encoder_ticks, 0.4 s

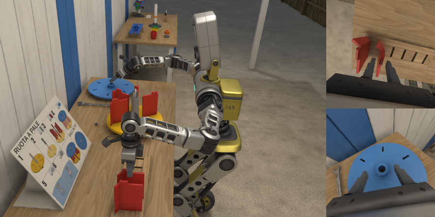R joints 73 59 -69 98 -139 73 61, 600 -361 950, 70 -25 -67, -34 -94 0, 74. L joints 135 82 -118 76 -89 108 -7, 367 569 1010, 0 0 -100, 0 -100 0, 30. Torso joints 341. Base. Camera 251 1418 1766, 1 -87 -50, -100 -5 6
2882,2714,1267,3167,470,2873,2745,74,3583,2980,710,2912,1039,3278,1963,30,341,0,0,2048

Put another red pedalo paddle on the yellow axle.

2882,2714,1267,3167,470,2873,2746,74,3530,3013,697,2949,1034,3208,1978,30,341,0,0,2048
